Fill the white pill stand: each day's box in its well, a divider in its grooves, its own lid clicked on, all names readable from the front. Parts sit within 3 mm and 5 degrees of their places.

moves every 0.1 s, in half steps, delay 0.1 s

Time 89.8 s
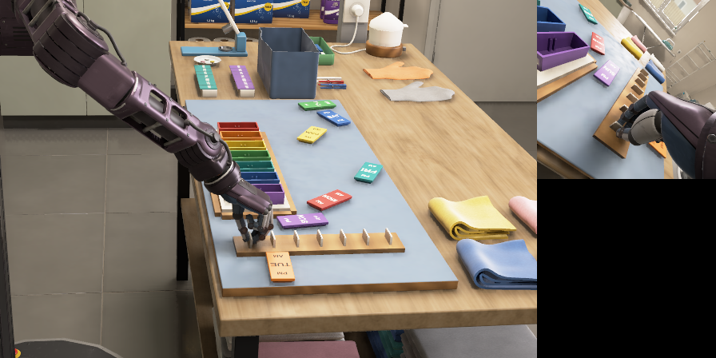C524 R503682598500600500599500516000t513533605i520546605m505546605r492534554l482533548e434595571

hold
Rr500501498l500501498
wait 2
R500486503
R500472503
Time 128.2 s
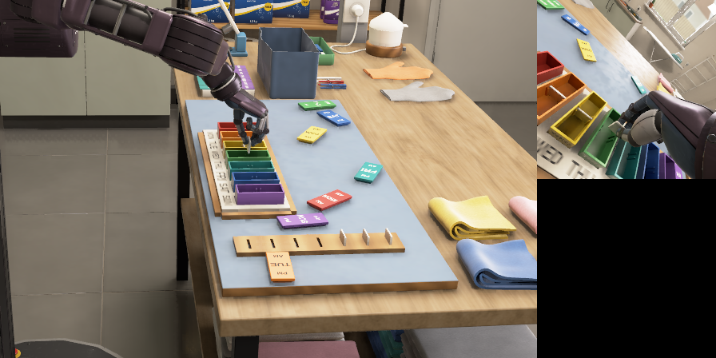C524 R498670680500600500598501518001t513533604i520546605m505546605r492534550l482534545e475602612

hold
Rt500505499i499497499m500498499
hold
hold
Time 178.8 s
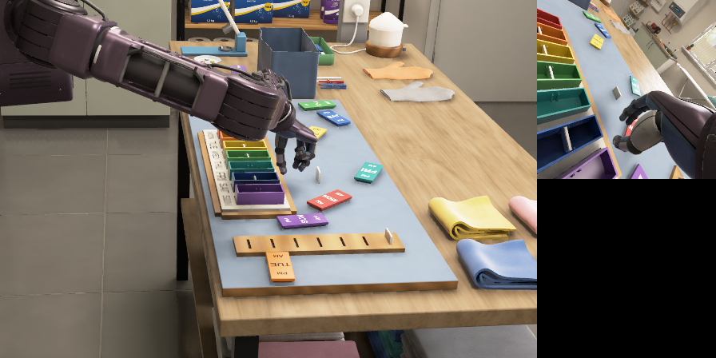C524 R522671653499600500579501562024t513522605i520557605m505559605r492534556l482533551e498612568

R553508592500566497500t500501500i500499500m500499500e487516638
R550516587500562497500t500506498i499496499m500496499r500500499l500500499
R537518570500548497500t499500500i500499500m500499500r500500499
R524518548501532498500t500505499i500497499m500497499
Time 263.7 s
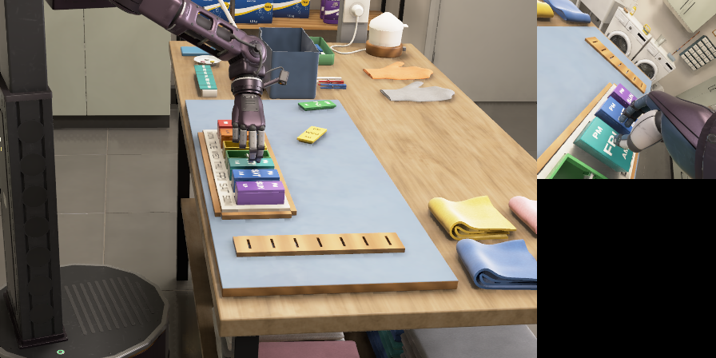C524 R501670666500600501514501401019t512523605i520555606m506555606r492534556l482533550e440592676

B516559501
B516558501
B515554501
B513545501
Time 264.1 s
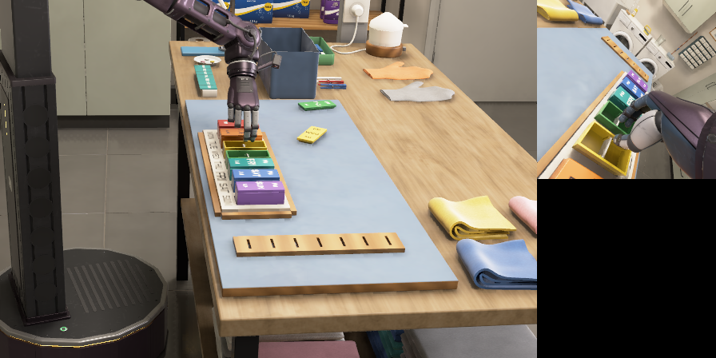C524 R498670693500600500514500401019t512523605i520555606m506555606r492534556l482533550e436592701

B510534501
B506521500
hold
hold
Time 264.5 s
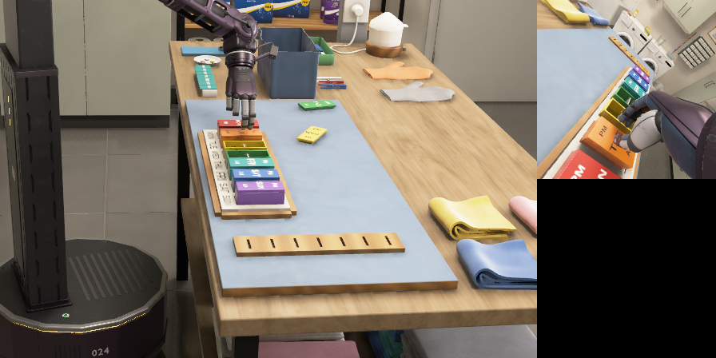C524 R496670707500600500514500401019t512523605i520555606m506555606r492534556l482533550e434592717

hold
hold
hold
hold
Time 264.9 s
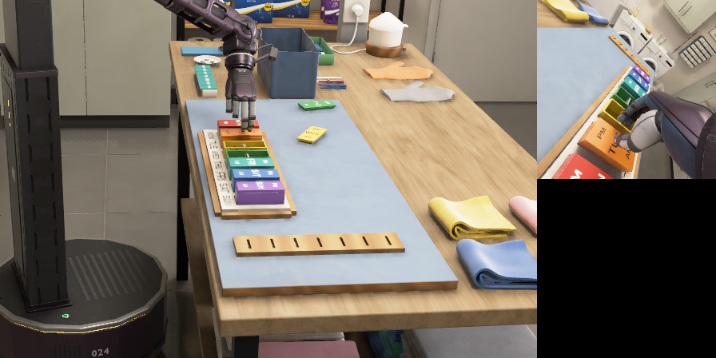C524 R496670705500600501514501401019t512523605i520555606m506555606r492534556l482533550e434592717

hold
hold
R512500511500490500500t500498500i500502500m500502500
R526500525500480500500t500495500i500505500m500505500
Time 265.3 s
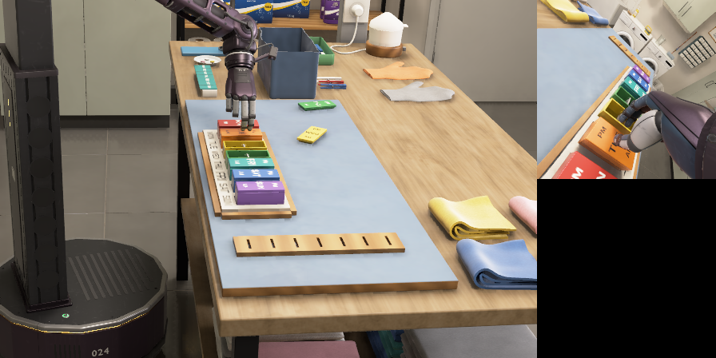C524 R496670706500600500515501401019t512523605i520555606m506555606r492534556l482533550e434592717

R548500543500464500500
R565500554500450500500t500496500i500504500m500504500
R574500561498442499500t500495500i500505500m500505500
R578500563498438499500
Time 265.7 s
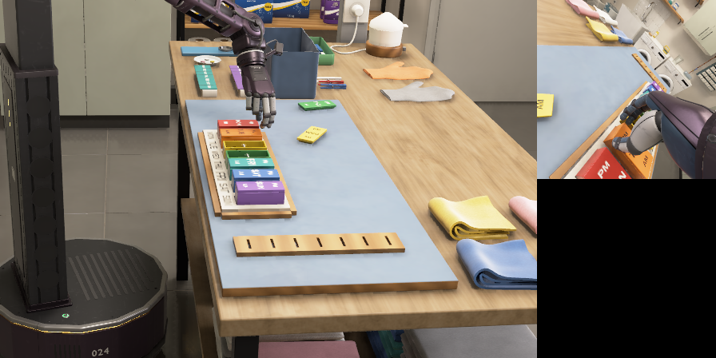C524 R509670716499600500547500411031t512518605i520561606m506561606r492534556l482533550e440593720

R578502566500438500500t500494500i500506500m500506500
R578506566501438498500t500496500i500503500m500503500
R576520565501440498500t501494500i500505500m500505500
R572532561500444497500
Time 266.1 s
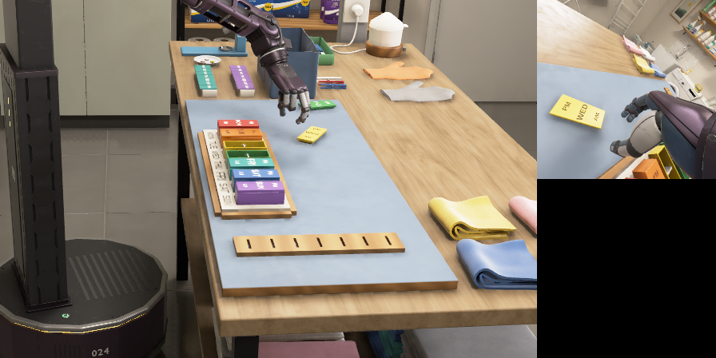C524 R523672727499600500576501435041t512512605i520566606m506566606r492534556l482533550e447594723

R557532548500456497500
R538526533501468498500
R518514516500484500500
R505504506
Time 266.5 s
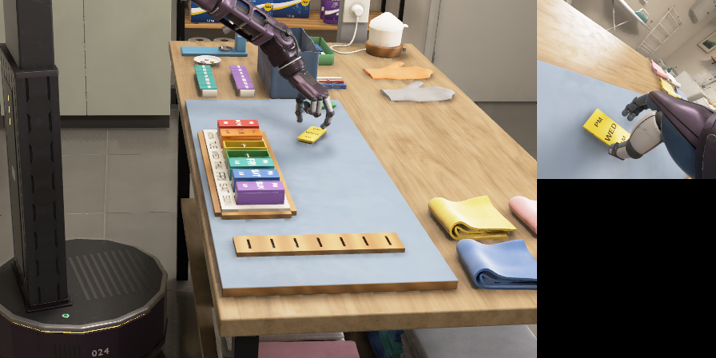C524 R534678735500600500592500460048t513509605i520569606m506569606r492534556l482533550e457598730

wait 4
R497498500
hold
hold
hold
R498516503500502500500
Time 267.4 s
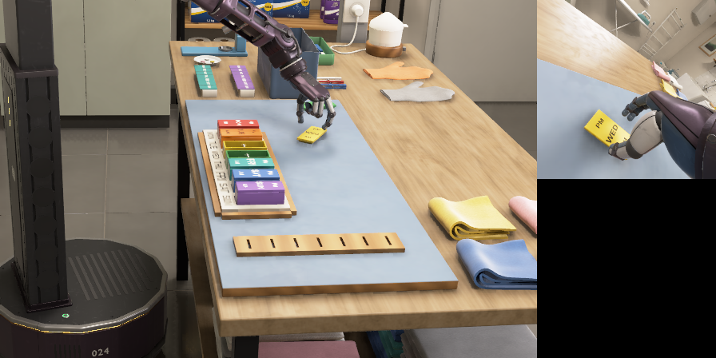C524 R534678735500600500592500460048t513509605i520569606m506569606r492534556l482533550e457598730

R498532503
R498536503e518512516
R498526503e515506514
R499514502
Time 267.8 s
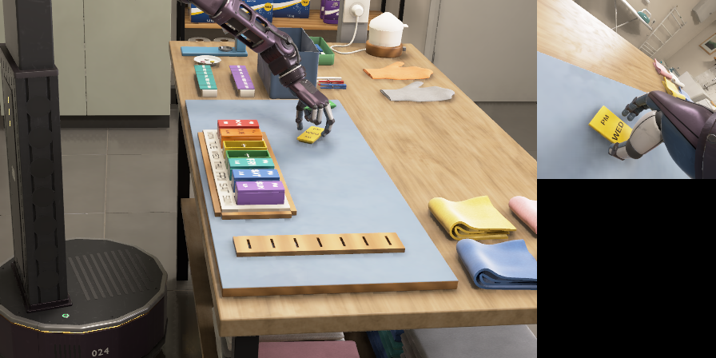C524 R534683735500600500591500459048t513509605i520569606m506569606r492534556l482533550e459600732

R499508502
hold
hold
Rt500506500i500494500m500494500
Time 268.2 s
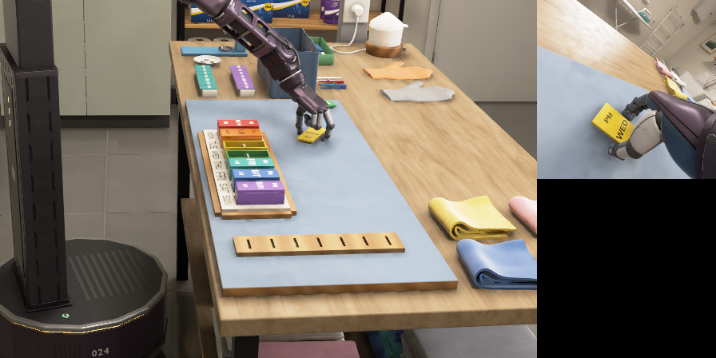C524 R534685735500600500591500459048t513509605i520569606m506569605r492534556l482533550e460600733

Rt500512500i500488500m500488500
Rt500512500i500488500m500488500
Rt500503500i500499500m500497500
Rt500507499i500498499m499498499r500500499l500500499
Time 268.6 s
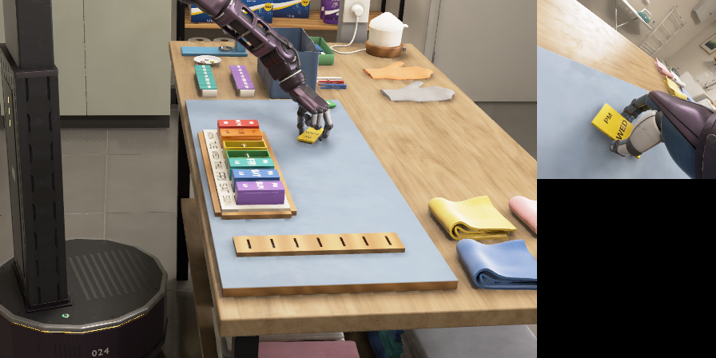C524 R534685735500600500591500459037t513513605i520562606m506562606r492534556l482533550e460600733

Rt501514497i499495498m499496498r500500497l500500498
Rt501518496i499492498m499493498l501500498
Rl501500498
Ri499490498m500492497r500500498l501500498
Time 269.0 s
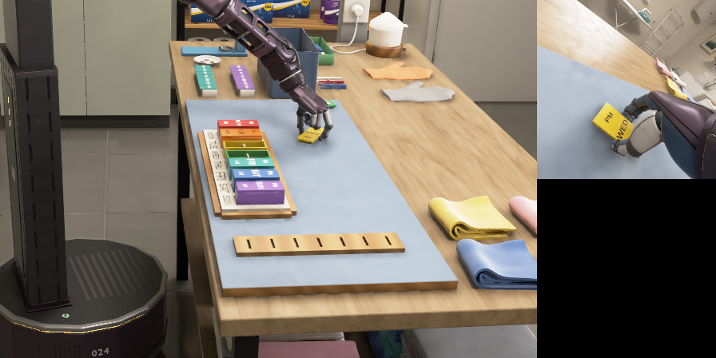C524 R534685736500600500591500459035t513515605i520562605m505563605r492534554l482533549e460600733

Rr500500498
Rm500492498r500500498l500500498
hold
R496492499501502498500r500500498l500500498
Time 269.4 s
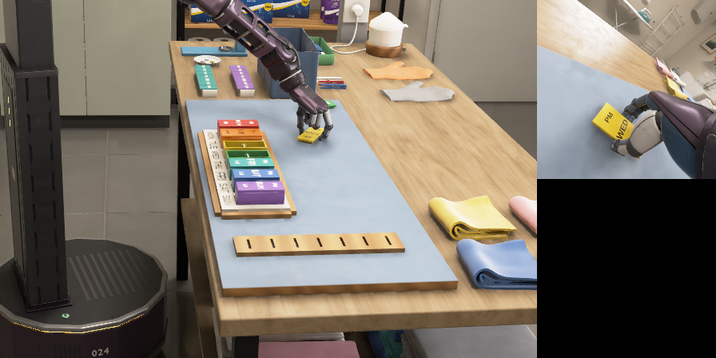C524 R534685735500600500591500459035t513515605i520562605m505563605r492534551l482533546e460600733

R492480497501504498500
R482462484500512500500
R465448464500526500500r500501498l500501498
R446442442500538500500
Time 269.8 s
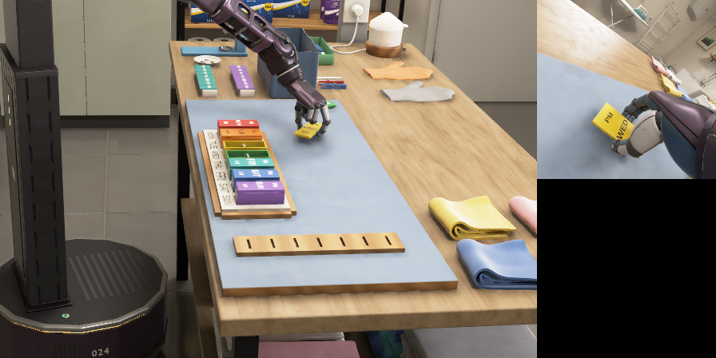C524 R532680733500600500589500454035t513515605i520562605m505562605r492534550l482533545e457598731

R434444431500546500500
R429458424500550500500
R428476423500552500500r500501499l500501500
R427492420499554502500
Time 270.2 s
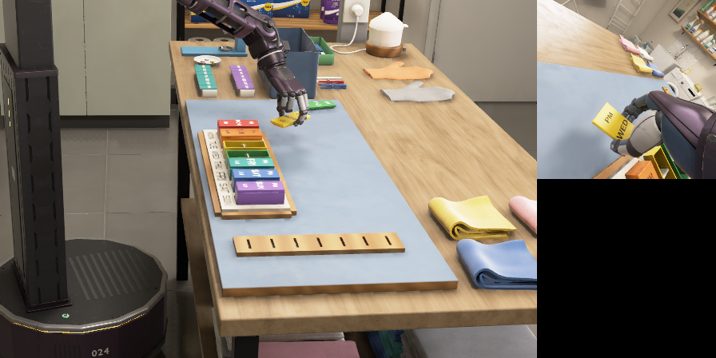C524 R518671719501600500569500428035t513515605i520562605m505562605r492534548l482534543e445594722

R429498424499554502500
R430500423499554502500
R431502426500550500500
R439506434500544500500e476500492
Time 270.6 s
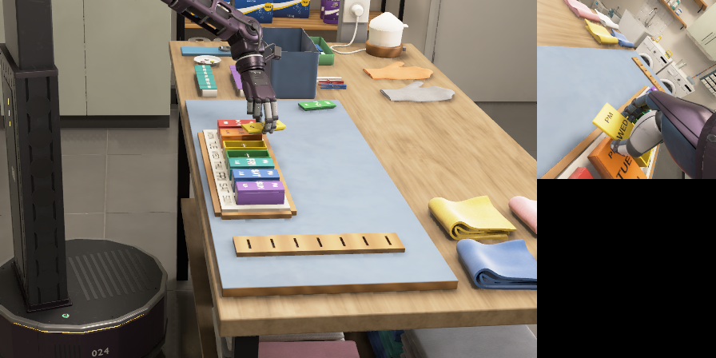C524 R504670703500600500537500407035t513515605i520562605m505562605r492535547l482535543e437592718

R453510452499532502500e487506498
R473510472499520502500
R490504490
hold
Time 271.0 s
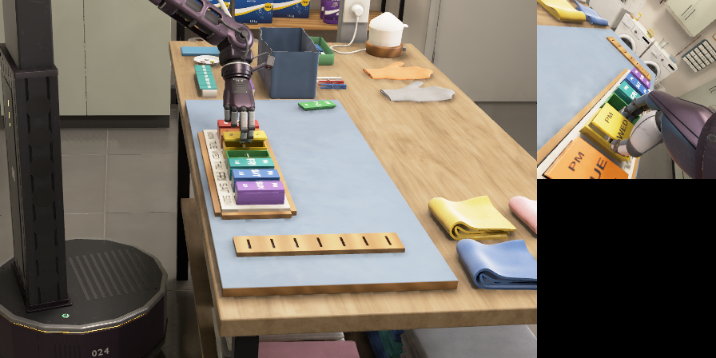C524 R495672693500600500518500402035t513515605i520562605m505562605r492535547l482535543e433592717

hold
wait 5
R504504505500502500500
R504510508
R504512508
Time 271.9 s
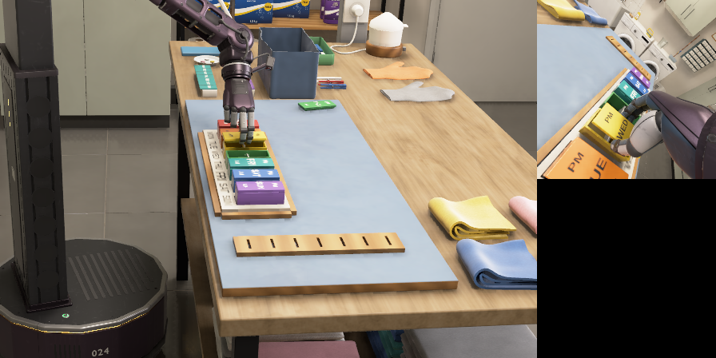C524 R496673694500600500517500402035t513515605i520562605m505562605r492535547l482535543e433592717

R502510504
R500508503
R499506502
R499504502
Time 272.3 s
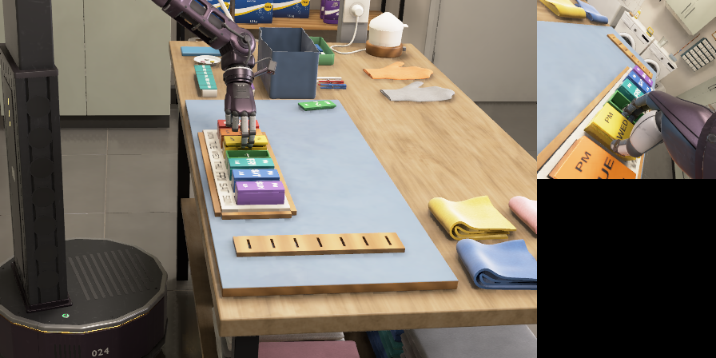C524 R496675694500600500517500401035t513515605i520562605m505562605r492535547l482535543e436593718

R499504502
hold
hold
hold
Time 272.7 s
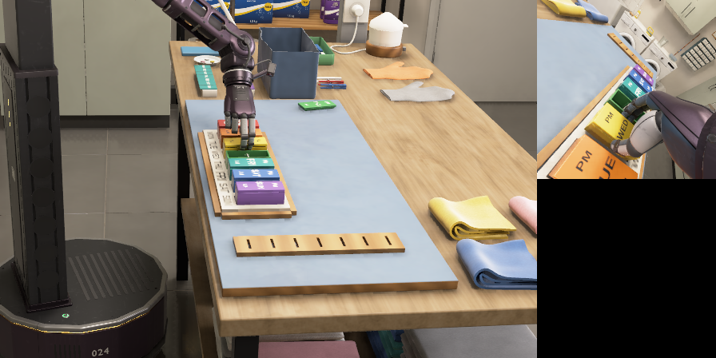C524 R496676694500600500517500401035t513514605i520562605m505562605r492535547l482535543e436593718

Rt501510499i499495500m500495499
Rt500502500i500499500m500499500
Rt500498500i500502500m500502500
Rt500496500i500504500m500504500
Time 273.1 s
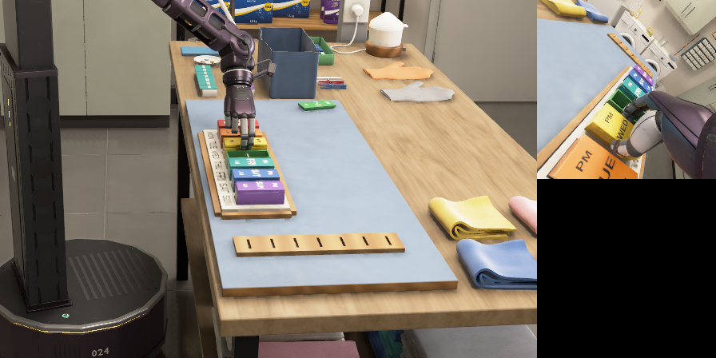C524 R496676694500600500517500401036t513514605i520562606m505563605r492535547l482535543e436593718

hold
Ri500502500
R500492503t500500499r500499502l500500501
R500478503t500501500m500501500
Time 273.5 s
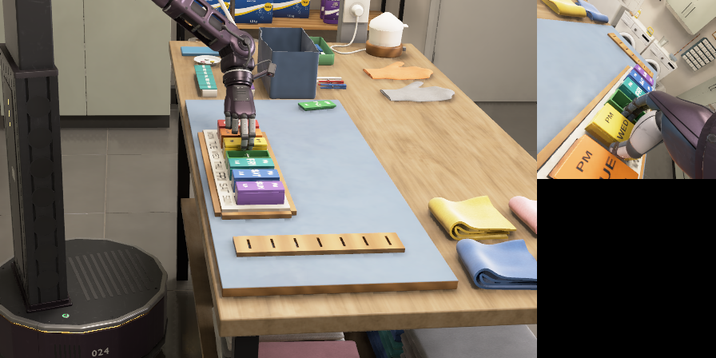C524 R496676694500600500517500401044t513510605i520566606m505566605r492535547l482535543e436593718

R499470502r500498502
Ri500501500r500498503l501498503
Rr500500505l500499503
hold
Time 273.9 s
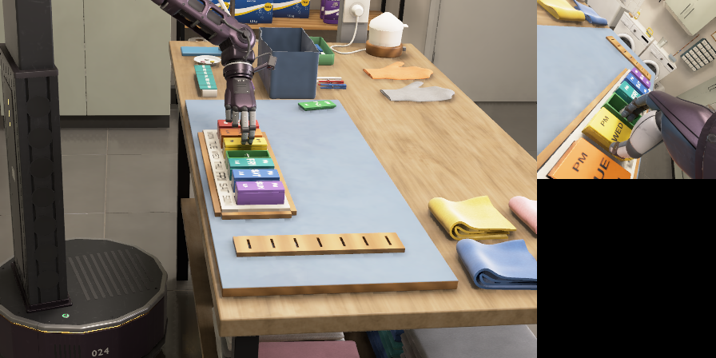C524 R496672694500600500517500401043t513511605i520566606m505567605r492533550l482534545e434592717

Rt500510500i500490500m500490500r500501504l500499504
Rt500512500i500488500m500488500
Rt500512500i500488500m500488500
Rt500504499i500497499m500498499
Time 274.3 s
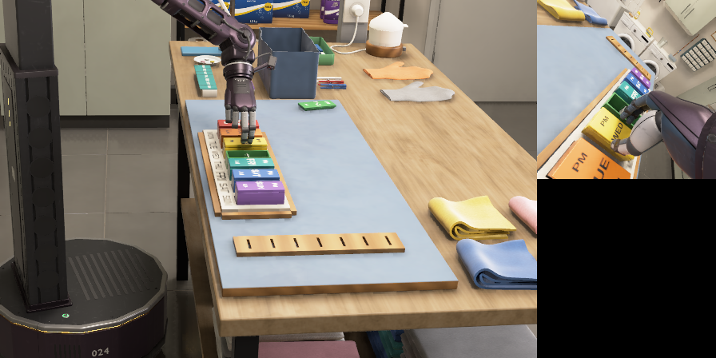C524 R496672694500600500517500401029t513518605i520559606m505559606r492534555l482533549e434592717

Rt500502500i500497500m500497500
Rt500503499i500497499m500497499r500500499
Rt501509498i500494499m500494499r500500498l500501498
Rt500501500i500499500m500499500r499500500l500501500
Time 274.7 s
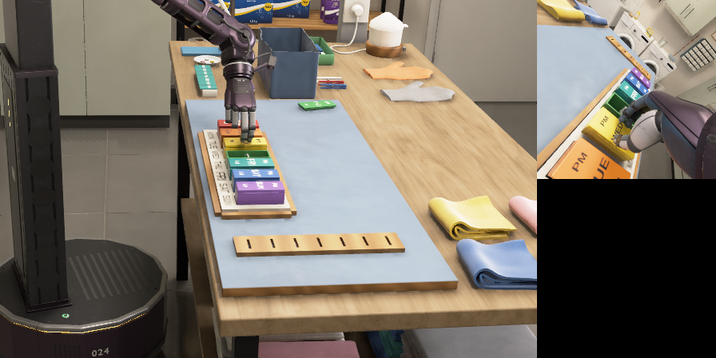C524 R496672694500600500517500401017t513524605i520553605m505554605r492534556l482532550e434592717

Rt500505499i500498500m500498500r500500499l500500499
R500506503t499497501i500503501m500502501r500500501l500500501
R500510503
R500512503i500502500
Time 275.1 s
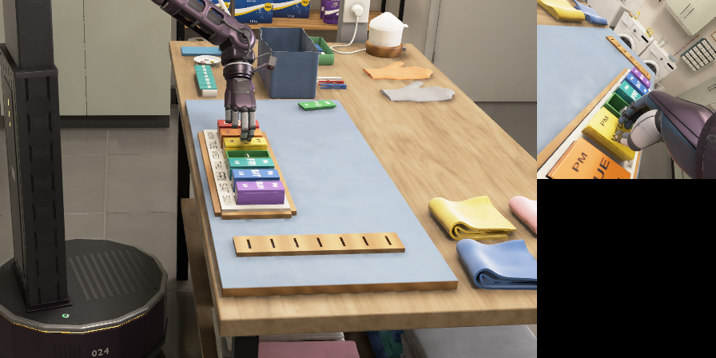C524 R496673694500600500517500401010t513529604i520551605m505551605r492534555l482533549e434592717

R500512503
hold
Rt500497501i500501501
Rm500502501
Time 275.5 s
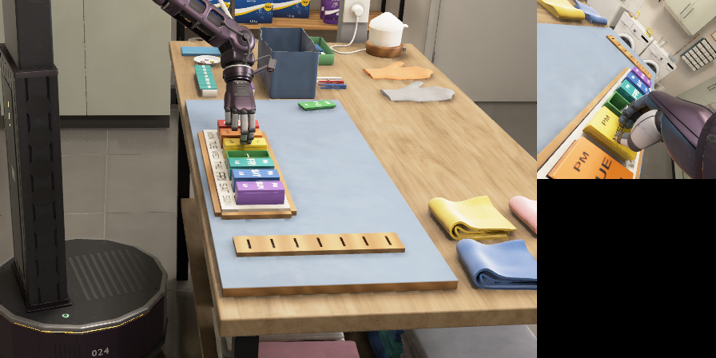C524 R496674694500600500517500401012t513527604i520552605m505552605r492534555l482533550e435592718

Ri500502501
Rt500494501i501504501m500504501
R500500503i501505500m500505500
R500490503t500493501i501506500
R512482511t500493501
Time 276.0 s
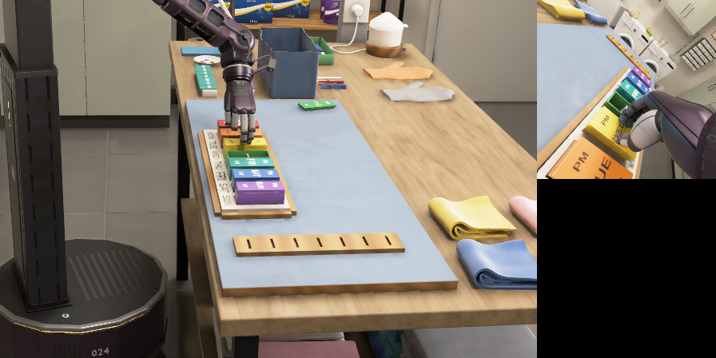C524 R496673694500600500517500401021t512523605i520556605m505556605r492534555l482533550e434592717

R524480525500498500500t500496500i500503500m500503500
R544486545500496500500t500499499m500502500
R564494561500494500500t500499499i499502500m500502500
R576498572500494500500t500497500i499503500m500503500
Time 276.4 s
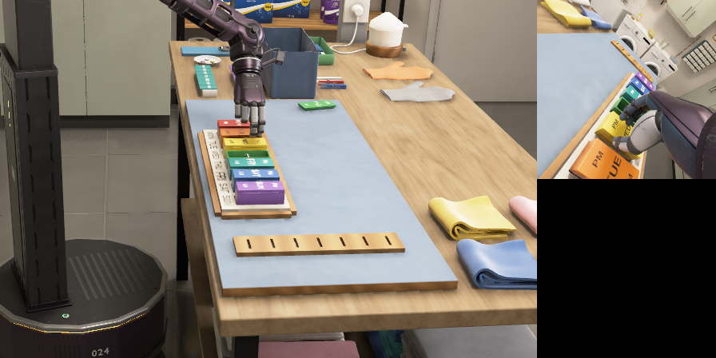C524 R503671700500600500519500402027t512520605i520559605m505559605r492534555l482533550e437592719

R577500578500492500500i500503500m500503500
R573500582500492500500t500494500i500506500m500506500e570508543
R568498583498494499500t500497500i500503500m500503500e571506548
R564496585498494499500t500493500i500506500m500506500
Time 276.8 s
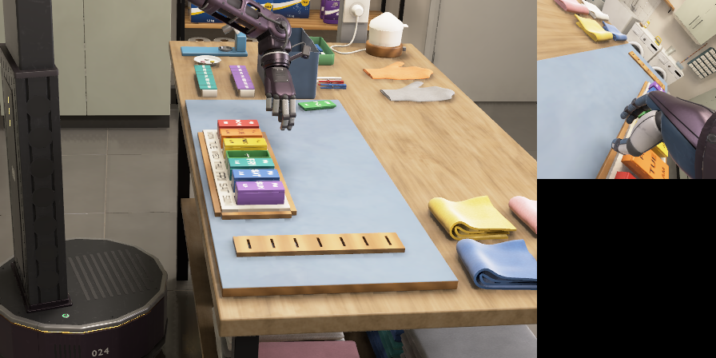C524 R520671717500600500524500403037t512515605i520564605m505564605r492534555l482533550e454595728

R557498588500492500500t500497500i500503500m500503500
R551500593500492500500t500495500i500505500m500505500
R544500595500494500500
R536500599500494500500i500502500m500502500
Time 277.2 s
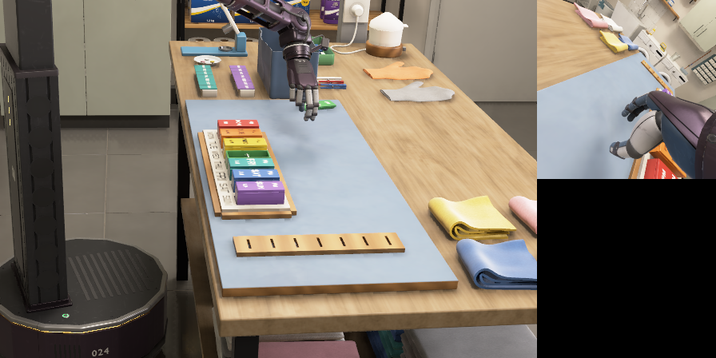C524 R531671735500600500529500404047t512510605i520569605m505569605r492534555l482533550e466597739

R529498602500492500500
R524498605500492500500e541494558
R519498609501492498500e547482568
R513500612501494498500e541484568
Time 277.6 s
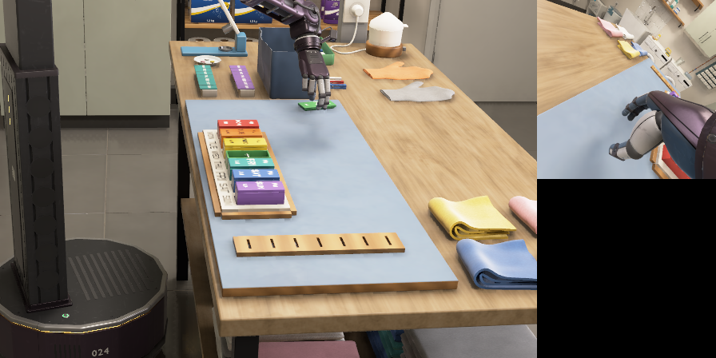C524 R536671754500600500533500406048t512509605i520570605m505570605r492534555l482533550e472597747

R508504613500494500500e538492573
R503516612500492500500e532502574
R500528610500492500500e528514579
R497534590
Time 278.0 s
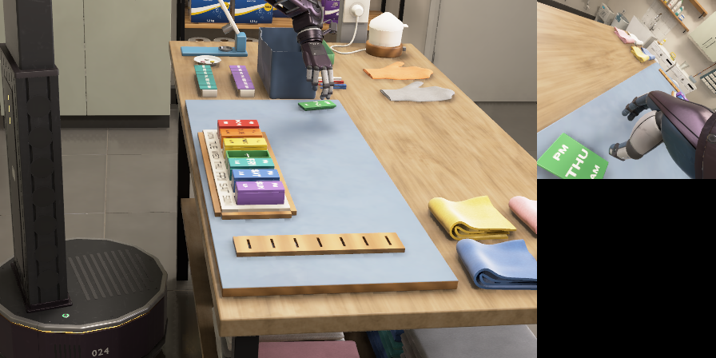C524 R539673777500600500538500407048t512509605i520570605m505570605r492534555l482533550e480595762

R498528563500496500500
R496516535
R498504513
hold
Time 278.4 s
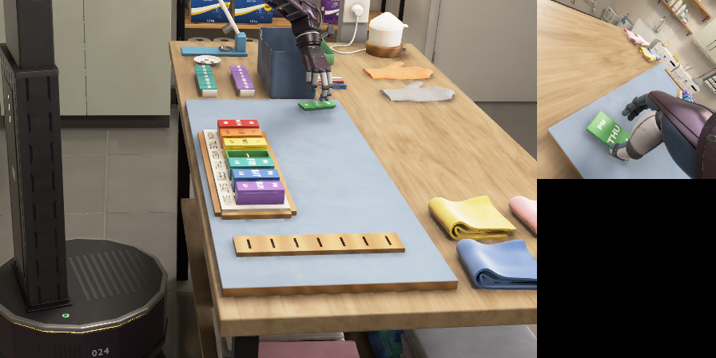C524 R539678788500600500540500408048t512509605i520570605m505570605r492534555l482533550e483599773

hold
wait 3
R496498499
hold
R496498499
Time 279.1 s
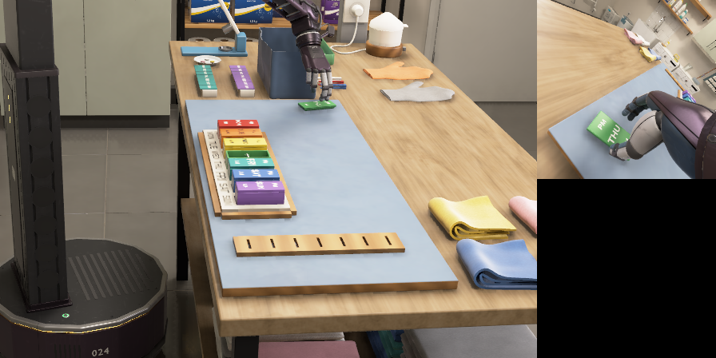C524 R539678788500600500540500408048t512509605i520570605m505570605r492534556l482533550e483599773

hold
hold
R496514499500502500500
R496530499500504500500
R496534499
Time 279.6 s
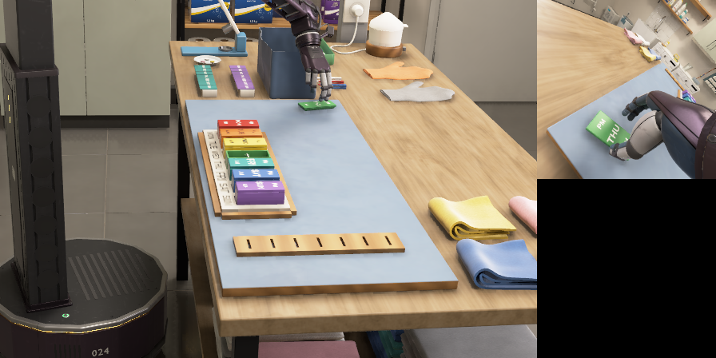C524 R538680788500600500539500408048t512509605i520570605m505570605r492534556l482533550e483601774

R497526500
R497514500
R497508500
hold
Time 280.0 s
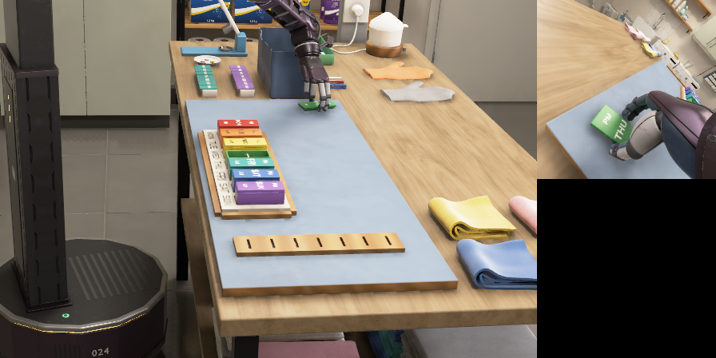C524 R538685787500600500538500408048t512509605i520570605m505570605r492534555l482533550e483604775

hold
Rt500506500i500494500m500494500
Rt500513500i500488500m500488500
Ri500488500m500488500
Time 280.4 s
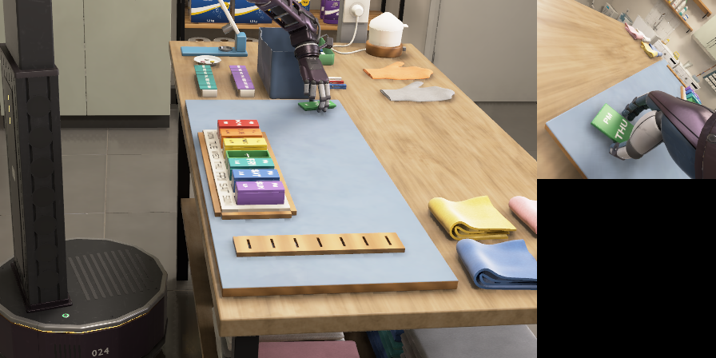C524 R538685787500600500538500408043t512511605i520567605m505567605r492534556l482533550e483604775

Rt501501500i500499500m500500499
Rt501507498i499500499m500499499r500500499l501500499
Rt502514497i499497499m500496498r500500497l501500498
Rt502516497i499494499m500494499
